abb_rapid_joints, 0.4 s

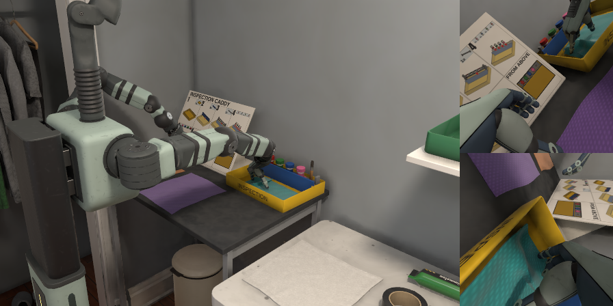R joints 92 -6 10 31 -23 -37 -63, 676 -26 21, 24 -13 -96, 18 98 -8, 60, tips 13 -10 103, 13 89 104, 5 36 62, -8 34 56. L joints 121 50 40 109 28 13 -43, 543 228 81, 2 -14 -99, -99 14 -4, 65, tips 12 0 104, 18 -78 105, 3 -78 105, -11 -79 102. Torso joints 735. Base. Camera -388 -1096 757, 60 70 -38, 76 -65 0
T_ROB_R: MoveAbsJ [92.2,-5.9,9.8,30.7,-23.1,-37.2,-62.6], vmax, fine, tool0;
T_ROB_R: g_MoveTo 60.3;
T_ROB_R: Set_thumb [12.7,-10.4,103.2];
T_ROB_R: Set_index [13.0,88.8,103.9];
T_ROB_R: Set_middle [4.8,36.2,62.5];
T_ROB_R: Set_ring [-8.4,34.1,55.8];
T_ROB_L: MoveAbsJ [121.4,50.1,40.3,109.3,28.4,13.1,-43.0], vmax, fine, tool0;
T_ROB_L: g_MoveTo 65.4;
T_ROB_L: Set_thumb [12.4,-0.2,104.3];
T_ROB_L: Set_index [18.0,-78.3,105.3];
T_ROB_L: Set_middle [3.0,-78.1,105.0];
T_ROB_L: Set_ring [-10.8,-78.7,102.3];
Set_torso [734.6];
Set_base [0.0,0.0,0.0];

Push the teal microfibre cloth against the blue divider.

T_ROB_R: MoveAbsJ [91.6,-6.0,9.9,30.0,-22.9,-37.4,-62.8], vmax, fine, tool0;
T_ROB_R: g_MoveTo 60.1;
T_ROB_R: Set_thumb [12.3,-10.2,103.1];
T_ROB_R: Set_index [13.0,88.3,103.9];
T_ROB_R: Set_middle [4.8,36.7,62.4];
T_ROB_R: Set_ring [-8.4,34.1,55.7];
T_ROB_L: Set_thumb [12.4,0.2,104.3];
T_ROB_L: Set_index [17.9,-78.5,105.3];
T_ROB_L: Set_middle [3.0,-78.3,105.0];
T_ROB_L: Set_ring [-10.8,-79.0,102.2];
Set_base [0.0,-0.1,0.0];
